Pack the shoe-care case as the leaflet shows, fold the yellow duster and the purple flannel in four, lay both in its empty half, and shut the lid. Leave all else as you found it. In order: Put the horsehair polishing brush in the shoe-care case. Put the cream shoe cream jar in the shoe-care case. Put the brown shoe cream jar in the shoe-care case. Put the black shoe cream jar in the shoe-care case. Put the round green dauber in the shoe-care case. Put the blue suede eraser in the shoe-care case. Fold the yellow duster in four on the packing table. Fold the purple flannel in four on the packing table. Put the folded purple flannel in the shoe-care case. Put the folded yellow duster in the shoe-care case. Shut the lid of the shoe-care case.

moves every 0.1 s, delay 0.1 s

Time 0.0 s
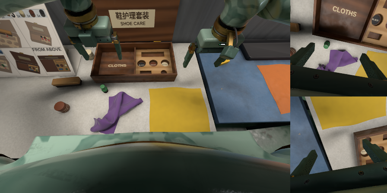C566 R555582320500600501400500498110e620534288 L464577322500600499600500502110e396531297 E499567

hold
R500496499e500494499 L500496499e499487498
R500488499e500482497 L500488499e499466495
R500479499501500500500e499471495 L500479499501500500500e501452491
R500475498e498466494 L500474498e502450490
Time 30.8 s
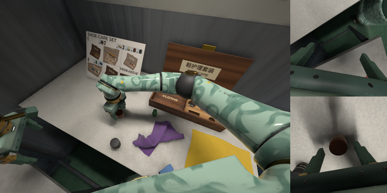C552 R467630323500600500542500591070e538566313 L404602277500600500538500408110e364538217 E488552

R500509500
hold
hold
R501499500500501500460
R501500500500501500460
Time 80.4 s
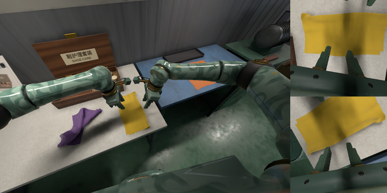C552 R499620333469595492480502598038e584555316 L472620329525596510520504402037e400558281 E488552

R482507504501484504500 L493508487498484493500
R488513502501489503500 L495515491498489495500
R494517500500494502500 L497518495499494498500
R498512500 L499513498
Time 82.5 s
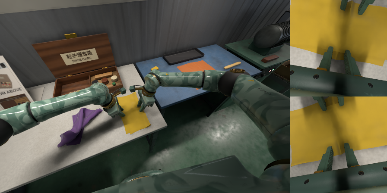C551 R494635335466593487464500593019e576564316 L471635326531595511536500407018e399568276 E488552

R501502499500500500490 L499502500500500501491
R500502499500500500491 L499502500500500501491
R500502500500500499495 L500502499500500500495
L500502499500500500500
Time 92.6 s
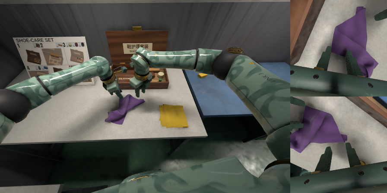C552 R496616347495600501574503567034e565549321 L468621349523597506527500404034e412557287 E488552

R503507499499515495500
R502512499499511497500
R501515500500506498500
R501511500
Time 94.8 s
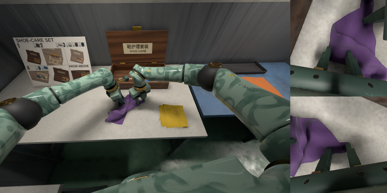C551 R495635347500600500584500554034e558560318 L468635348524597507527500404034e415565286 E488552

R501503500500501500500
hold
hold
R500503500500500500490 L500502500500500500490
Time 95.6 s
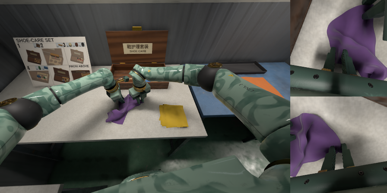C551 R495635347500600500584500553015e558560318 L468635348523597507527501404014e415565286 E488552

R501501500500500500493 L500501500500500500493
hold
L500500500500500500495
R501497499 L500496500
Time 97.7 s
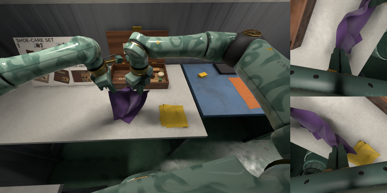C552 R496595329500600501565500576002e569535321 L465596331518598505522501402002e397540282 E488552

R504479458499480500500 L491479455498505505500
R504479458499480500500 L491479455498505505500
R504479458499480500500 L491479456498505505500
R504479458499480499500 L492479456498505505500
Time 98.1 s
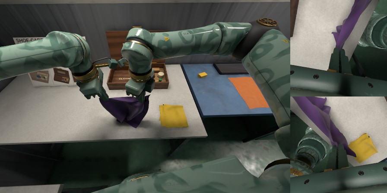C552 R498586312499600501542499591002e570529321 L461587312511599503515501401002e390531276 E488552

R504479458500481499500 L491479456498505505500
R505479458500481499500 L491479455498505505500
R506480459499481499500 L490480457498505505500
R507482462498483498500 L489481460499504506500
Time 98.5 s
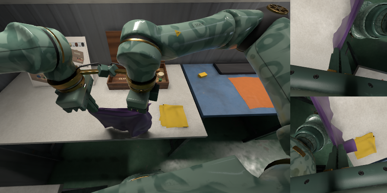C552 R499577295498600502515498599002e566523321 L458578294506600501508501400002e385522270 E488552

R507486470499486498500 L490485468499503506500
R507490478499490498500 L491490477499502505500
R507495488 L492495488
R507499495 L493499496499501504500
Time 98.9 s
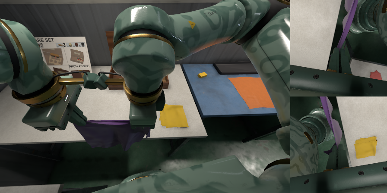C551 R499572284496600501497499600002e563520320 L456572282504600500504500400002e383516266 E488552

R508501498499500496500
hold
hold
hold
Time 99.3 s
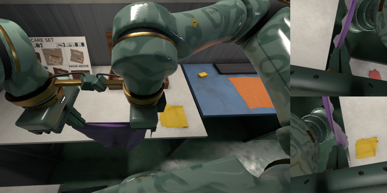C552 R499572283496600501496499600002e563521320 L456572281503600499503499400002e383516266 E488552

L493501501
hold
hold
hold
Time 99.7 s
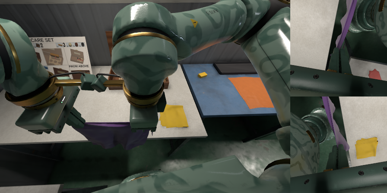C552 R499572283496600501496499600002e563521320 L456572281503600499503499400002e383516266 E488552

hold
hold
hold
hold
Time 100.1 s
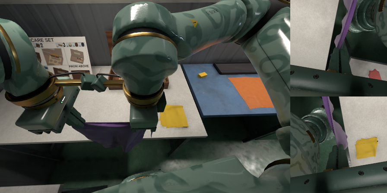C552 R499572283496600501496499600002e563521320 L456572281503600499503499400002e383516266 E488552

hold
hold
hold
hold
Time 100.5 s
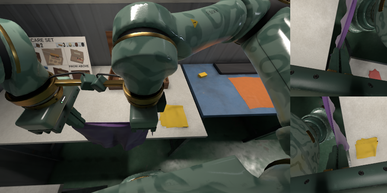C552 R499572283496600501496499600002e563521320 L456572281503600499503499400002e383516266 E488552

hold
hold
hold
hold
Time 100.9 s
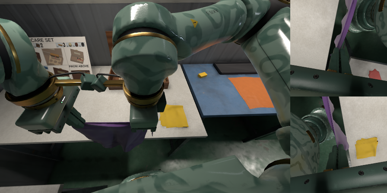C552 R499572283496600501496499600002e563521320 L456572281503600499503499400002e383516266 E488552

hold
hold
hold
hold
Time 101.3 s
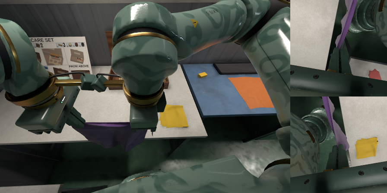C552 R499572283496600501496499600002e563521320 L456572281503600499503499400002e383516266 E488552

hold
hold
hold
hold
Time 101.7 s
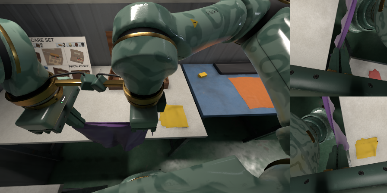C552 R499572283496600501496499600002e563521320 L456572281503600499503499400002e383516266 E488552

R506508506 L494508508
R504516514 L495516517
R503523523 L495524525
R501527528 L496528530
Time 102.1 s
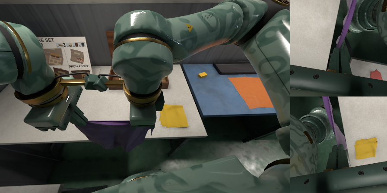C551 R499576288497600501496499600002e565523321 L456576286503600499503499400002e385520269 E488552

R499529530 L497530532
R498530531 L497530532
R498530531 L497531533
R498530532 L497531534
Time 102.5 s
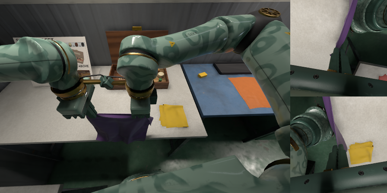C552 R497588300499600500496500600002e567529321 L456588299501600499503499400002e388530275 E488552

R497531533 L497531534
R497531534 L496531533
R498530534 L495530533
R498530534 L496530534501500501500
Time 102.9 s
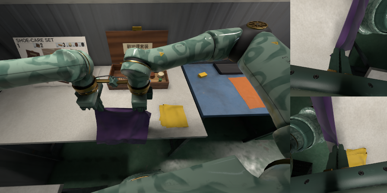C552 R496600314500600500497500600002e567536322 L455601313501600499503499400002e392540279 E488552

R498531534 L495531534
R497531534 L495531534
R496531533 L494530533
R495530533 L492530533
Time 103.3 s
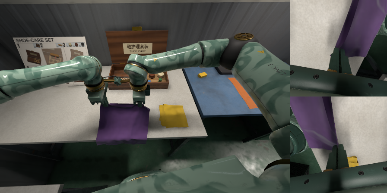C552 R495613328500600500497500600002e564542322 L454613327501600499503499400002e399548282 E488552

R493530534 L490530533
R492530534 L489530533
R491529533 L488529533
R491528531 L488528531
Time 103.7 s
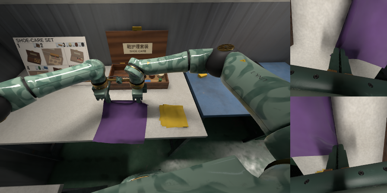C552 R492625342500600499497501600002e556550321 L451625341501600499503499400002e408557286 E488552

R493523525 L490523525
R496518518 L492518518
R498514509 L495514508
R500512501501500500515 L497512501501500501515
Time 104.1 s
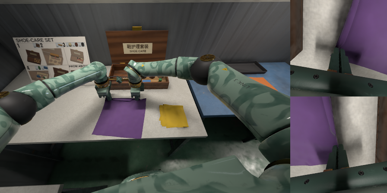C552 R489634351500600500496500600002e548555319 L448634350501600499503499400002e415561288 E488552

R501508502 L498508501500500501500
R500505505500500500531 L499504505500500501521
R500503510 L499502510
R500502512 L499502512
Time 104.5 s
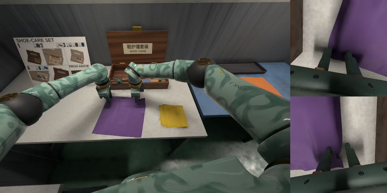C551 R489636353500600500497500600039e546556318 L447636352500600500503500400038e418562289 E488552

R500502511 L500502510
R500502507 L500501506
hold
hold
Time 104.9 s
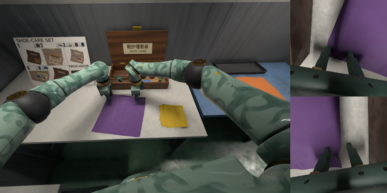C551 R489636357500600499497501600039e544556318 L447636355500600500503500400038e422562290 E488552

hold
R500491503 L500491502
R500479504 L500479503
R499464503501502501500 L501464502500499500500
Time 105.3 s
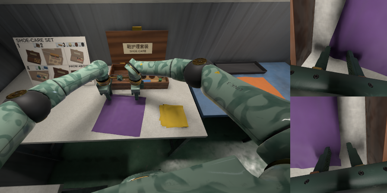C552 R489632357500600500497500600038e545554318 L447632356500600500503500400038e422560290 E488552

R498458500501504501500 L502458496500497500500
R497470499501510501500 L505468487500490500500
R495488498502516501500e503498501 L508485479500484500500
R495498499502519501500 L510497475499481500500
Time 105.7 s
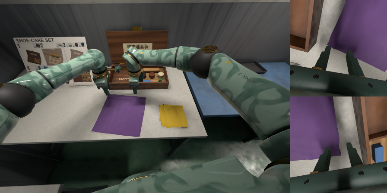C551 R487620358498600502510498599038e548548320 L449620352500600500516501401038e413554289 E488552

R495499499502519502500 L510499474499481499500
R494500498502519502500 L511500473500481499500e484494494
R494500498502519502500 L510500473500481500500
R494500498503519502500 L510500473499481500500
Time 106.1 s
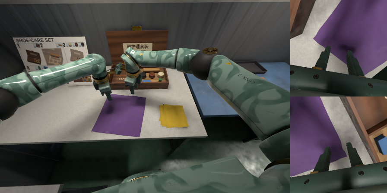C552 R485620357497600506538496593038e548549320 L453620341500600501542501409038e406552287 E488552

R495499499503519502500 L510500473499481499500
R495499499502519502500 L511501473499481499500
R495499498502519502500 L510500473499480500500
R495500498503519502500 L510500473500481500500
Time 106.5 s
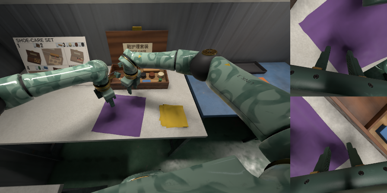C552 R483620357496599510562494578038e548550320 L457620330500600500566500425038e402550285 E488552

R495500498503519502500 L510500474500481500500
R495500498502519502500 L510500474499481499500
R495499498502519502500 L511500474499481499500
R495499498502519502500 L510500474500481500500
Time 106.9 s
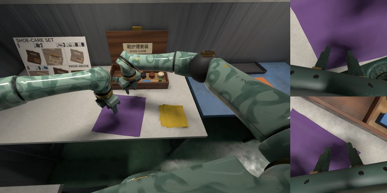C552 R481620356497599515581494558038e547551319 L461620319500600500584500445038e400548283 E488552

R494499498503519502500 L510500474500481500500
R494499499503519502500 L510499474499481499500
R495499499502519502500 L510500474499481499500
R496500498502519502500 L510505476500482500500
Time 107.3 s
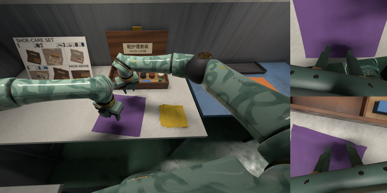C552 R478620356498598519594495532038e545552319 L465620308501600500596499471038e399546283 E488552

R495500498503518502500 L509511478500484500500
R495500498503518502500 L506516484500489500500
R496500498502519502500 L503518492
R496503498502519502500 L501512497499499500500
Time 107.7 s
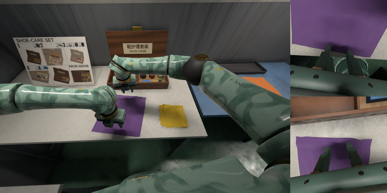C552 R476620355501597523600498505038e542553318 L468626302500600500599500487038e401549284 E488552

R496507499502517502500
R497513499502511501500 L500500499500500500500
R498517499501506500500
R500512499
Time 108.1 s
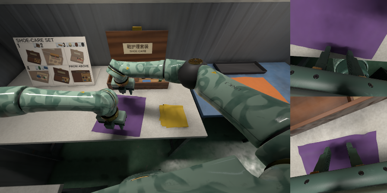C552 R475625355504597524599499488038e539557316 L468627302500600500599500487038e401550284 E488552

R500504500
hold
R500500499
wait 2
R500506499500500501500 L501507500500499500500
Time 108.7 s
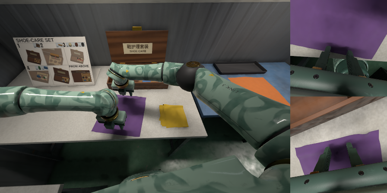C552 R475626355504597524599499487038e539557316 L468627302500600500599500487038e401550284 E488552

R499513498500499501500 L501514499
R499517498 L501517499
R499516499 L500515500
R500514499 L500514499
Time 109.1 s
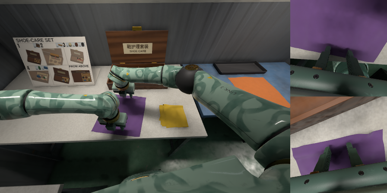C552 R475632354503597524599500488038e538561314 L468633302500600500599500488038e402554283 E488552

R500510499 L500511499
R500506499 L500506500
hold
L500502500
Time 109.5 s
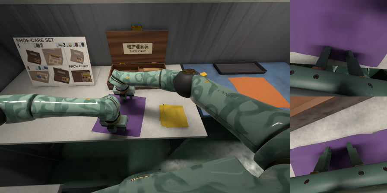C551 R474635355503597525599500488038e537563314 L468636302500600500599500488038e402556283 E488552

hold
R501502500499500500490 L500502500500499500490
R500502500499500500490 L500502500500499500490
R500502500500500500490 L500502500500500500490
R500502500500500500490 L500502500501500500490
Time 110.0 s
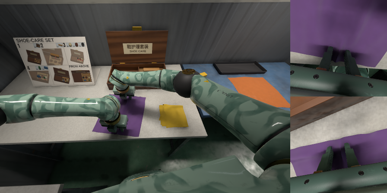C551 R474635354503597524599500488020e537563314 L468636302500600500599500489026e402556283 E488552

R501502500500500500490 L500502500501500500490
R501502500500500500491 L499502500500500500491
R501502500500500500495 L499502500500500500495
R500502500500500500495 L500502500500500500495
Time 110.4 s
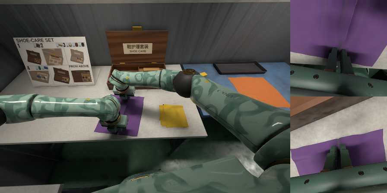C551 R474635354503597524599500488003e537563314 L468636302500600500599500488002e402556283 E488552

hold
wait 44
R501501500 L499501500
hold
L500501500
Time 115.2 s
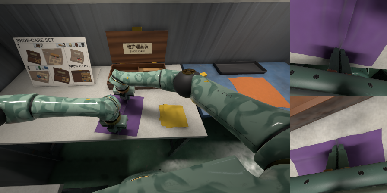C551 R474635354503597524599500488002e537562314 L468636302500600500599500488002e402556283 E488552

R500500500 L500500499
R500497500 L500497500
R500494500 L500494500
R501494500 L500494500
hold
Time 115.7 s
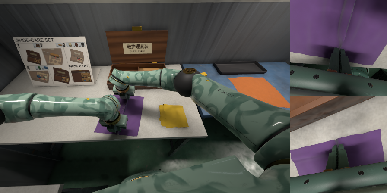C552 R474634354503597524599500488002e538561314 L468635302500600500599500488002e402555283 E488552

hold
hold
R500490500 L501488499
R502478500 L503475499
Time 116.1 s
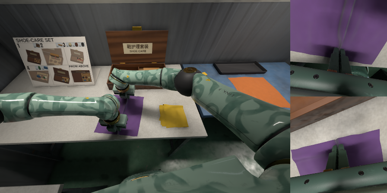C552 R475632354503597524599500488002e538561314 L468633301500600500599500488002e402554283 E488552

R508467500500499500500 L511464500500499500500
R515463500 L521460500
R525464502499498500500 L533464501500498501500
R534468502499496500500 L542471502500496501500
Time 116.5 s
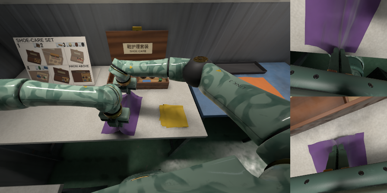C552 R480618355502597524600500490002e547552319 L476618302500600500600500490002e408543288 E488552

R540474502499496500500 L547477502499495500500
R542478502500496500500 L548479501499496499500
R543480502500496499500 L549481501500496499500
R544480502499496499500 L549481501500496500500
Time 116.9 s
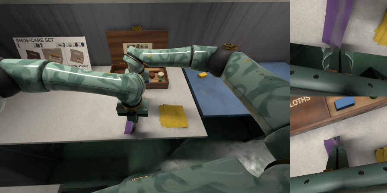C552 R497608356501597525600500496002e565545321 L496609302500600500600500497002e426536295 E488552

R543480502499496500500 L548481502500496500500
R540482502500496500500 L545482502501496499500e542492503
R531486501500496500500 L536486501501497499500e533496501
R522490500 L525489500500498499500
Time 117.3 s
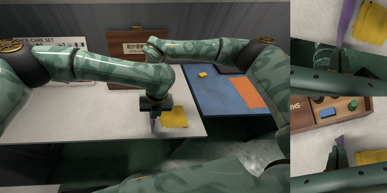C551 R513601356499597525600501502002e581540319 L514602303500600500600500502002e443532297 E488552

R511494500499499499500 L513494500
hold
R500500500 L500500500
hold
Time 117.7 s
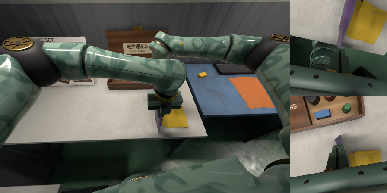C552 R516599357499597524600500503002e584539318 L518600303500600499600500503002e447531297 E488552

hold
hold
R490506499 L490506499
R480512499 L480513499
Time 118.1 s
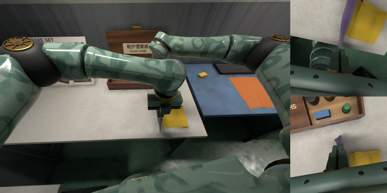C551 R515600357499597524600500503002e582540319 L516601303500600500600500503002e445532297 E488552

R470519498 L470519499501500500500
R465522499501500500500 L464522499
R462524498 L462524498
R462523498 L462524498
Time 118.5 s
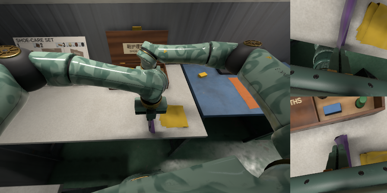C552 R501609356500597524600500503002e569545321 L503610303500600500600500503002e432537296 E488552

R463524498 L463525498
R464525498 L464526498e468519491
R464526498 L464527498e468521489
R465527498 L465527498
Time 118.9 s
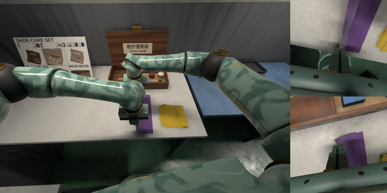C552 R486620356500597524600500503002e553553320 L487621303501600500600499503002e418545293 E488552

R465528498 L465527498500500501500
R466526499 L466526498
R472521499 L472522498
R479515499 L479517498
